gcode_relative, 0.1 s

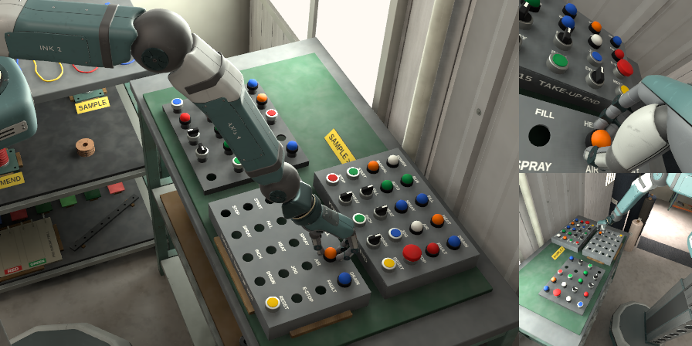R 565 -413 79, 0 0 -100, 76 -65 0, 22, tips 15 27 124, 21 63 126, 4 65 126. Camera -113 -1072 1276, 41 56 -72, 82 -58 2

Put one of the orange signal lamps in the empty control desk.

G91 G1 X0.1 Y0.0 Z-0.6 A0.0 B0.0 C0.0 S6.8
